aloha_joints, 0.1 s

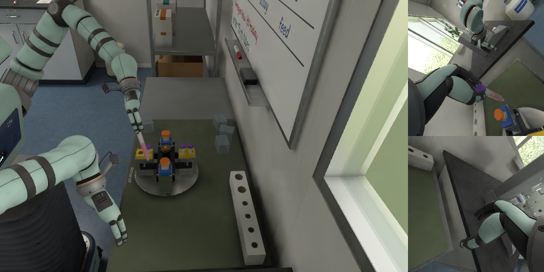R joints 126 82 -104 119 -140 113 -102, 513 -308 199, 0 0 -100, 58 -82 0, 60, tips 12 3 105, 17 75 105, 3 75 105. L joints 156 48 -138 99 23 27 82, 543 -10 285, 23 -24 -94, -20 94 -28, 11, tips 13 -27 104, 19 -54 105, 4 -48 105. Torso joints 157. Base. Camera 677 -721 801, 8 79 -61, 100 -7 4
[2.720, 0.842, -2.402, 1.735, 0.399, 0.473, 1.437, 0.13, 0.013, -0.027, 0.104, 0.019, -0.054, 0.105, 0.004, -0.048, 0.105, 2.201, 1.434, -1.809, 2.082, -2.446, 1.964, -1.789, 0.74, 0.012, 0.003, 0.105, 0.017, 0.075, 0.105, 0.003, 0.075, 0.105, 0.157, 0.000, 0.000, 0.000]

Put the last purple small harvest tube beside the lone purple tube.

[2.757, 0.800, -2.494, 1.612, 0.160, 0.775, 1.563, 0.00, 0.015, -0.046, 0.097, 0.017, -0.038, 0.099, 0.003, -0.044, 0.103, 2.203, 1.434, -1.808, 2.081, -2.445, 1.965, -1.790, 0.74, 0.012, 0.003, 0.105, 0.017, 0.075, 0.105, 0.003, 0.075, 0.105, 0.157, 0.000, 0.000, 0.000]
